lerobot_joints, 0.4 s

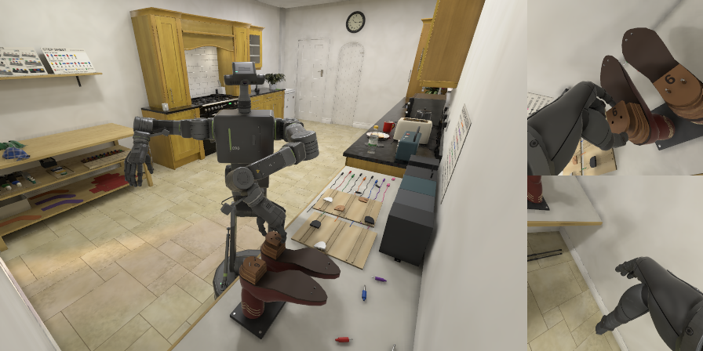R joints 99 108 -82 136 -98 71 -150, 300 -399 325, 0 0 -100, 100 1 0, 96, tips 15 -12 123, 21 106 124, 4 106 125, -13 107 122, -28 104 102. L joints 96 10 -104 61 69 -105 106, 573 145 253, -17 11 -98, -47 -88 -2, 35, tips 14 -12 124, 15 -79 125, 6 -45 63, -10 -43 56, -22 -42 51. Torso joints 396. Base. Camera 1195 141 778, -90 -4 -44, -4 100 0
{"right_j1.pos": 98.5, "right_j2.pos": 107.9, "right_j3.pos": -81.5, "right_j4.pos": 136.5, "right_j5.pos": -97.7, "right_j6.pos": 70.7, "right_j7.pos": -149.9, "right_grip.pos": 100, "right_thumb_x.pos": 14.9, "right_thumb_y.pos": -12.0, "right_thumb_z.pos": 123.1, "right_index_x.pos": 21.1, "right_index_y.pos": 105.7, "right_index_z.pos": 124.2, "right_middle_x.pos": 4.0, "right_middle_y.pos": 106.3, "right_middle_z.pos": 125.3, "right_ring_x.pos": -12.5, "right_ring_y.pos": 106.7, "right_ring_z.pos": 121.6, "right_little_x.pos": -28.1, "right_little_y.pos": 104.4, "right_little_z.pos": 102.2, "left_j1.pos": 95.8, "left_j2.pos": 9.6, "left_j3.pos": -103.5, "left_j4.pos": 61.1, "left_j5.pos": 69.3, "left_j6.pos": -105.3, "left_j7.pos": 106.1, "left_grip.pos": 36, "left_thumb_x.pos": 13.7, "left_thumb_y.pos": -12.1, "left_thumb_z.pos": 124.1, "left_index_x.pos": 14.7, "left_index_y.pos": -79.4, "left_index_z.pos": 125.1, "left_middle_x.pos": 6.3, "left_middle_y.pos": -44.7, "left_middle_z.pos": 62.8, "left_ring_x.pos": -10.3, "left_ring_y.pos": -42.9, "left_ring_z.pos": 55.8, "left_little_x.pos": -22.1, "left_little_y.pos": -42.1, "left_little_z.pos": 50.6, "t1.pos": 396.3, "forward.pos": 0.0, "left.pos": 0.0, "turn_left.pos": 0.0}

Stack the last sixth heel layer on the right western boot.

{"right_j1.pos": 98.5, "right_j2.pos": 107.9, "right_j3.pos": -81.5, "right_j4.pos": 136.5, "right_j5.pos": -97.7, "right_j6.pos": 70.7, "right_j7.pos": -149.8, "right_grip.pos": 100, "right_thumb_x.pos": 14.9, "right_thumb_y.pos": -12.0, "right_thumb_z.pos": 123.1, "right_index_x.pos": 21.1, "right_index_y.pos": 105.6, "right_index_z.pos": 124.3, "right_middle_x.pos": 3.9, "right_middle_y.pos": 106.3, "right_middle_z.pos": 125.3, "right_ring_x.pos": -12.6, "right_ring_y.pos": 106.7, "right_ring_z.pos": 121.6, "right_little_x.pos": -28.2, "right_little_y.pos": 104.3, "right_little_z.pos": 102.2, "left_j1.pos": 94.5, "left_j2.pos": 9.7, "left_j3.pos": -103.7, "left_j4.pos": 61.3, "left_j5.pos": 68.5, "left_j6.pos": -104.5, "left_j7.pos": 106.9, "left_grip.pos": 21, "left_thumb_x.pos": 13.9, "left_thumb_y.pos": -21.8, "left_thumb_z.pos": 123.2, "left_index_x.pos": 15.5, "left_index_y.pos": -70.5, "left_index_z.pos": 124.2, "left_middle_x.pos": 6.3, "left_middle_y.pos": -44.7, "left_middle_z.pos": 62.7, "left_ring_x.pos": -10.6, "left_ring_y.pos": -42.4, "left_ring_z.pos": 55.7, "left_little_x.pos": -21.7, "left_little_y.pos": -42.1, "left_little_z.pos": 50.4, "t1.pos": 396.3, "forward.pos": 0.1, "left.pos": -0.2, "turn_left.pos": 0.0}
